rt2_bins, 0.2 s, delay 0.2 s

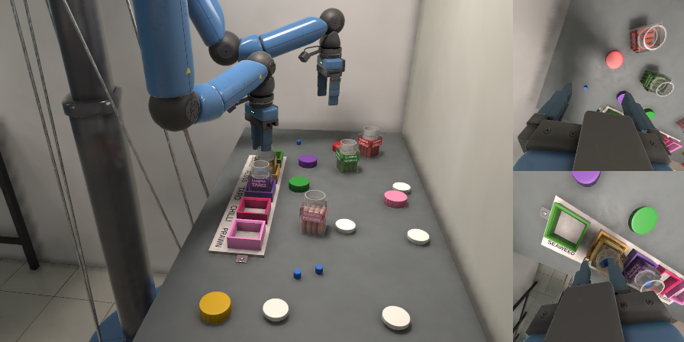R 290 14 95, 0 0 -100, 36 -93 0, 34. L 538 184 172, 0 0 -100, 0 -100 0, 94. Base. Camera 98 -992 541, 15 88 -45, 98 -18 -2

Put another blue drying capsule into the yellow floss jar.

0 128 127 128 128 128 128 163 128 128 128 128 128 128 0 128 128 128
